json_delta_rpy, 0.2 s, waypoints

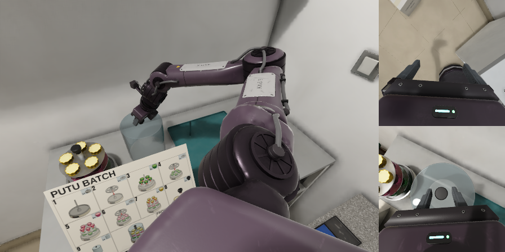R 513 -529 209, 52 -8 -85, -15 -99 0, 50. L 557 263 84, 10 0 -99, 0 -100 0, 110. Base. Head -66 45. Camera 89 -77 748, 28 -65 -70, -92 -40 0

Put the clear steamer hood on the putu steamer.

{"right": {"position": {"x": -0.2, "y": -0.6, "z": 0.7}, "rotation": {"roll": 0.1, "pitch": 0.0, "yaw": 0.5}, "grip": 0.20}, "left": {"position": {"x": -0.4, "y": -0.1, "z": 0.0}}, "base": {"forward": 0.0, "left": 0.1, "turn_left": 0.0}}
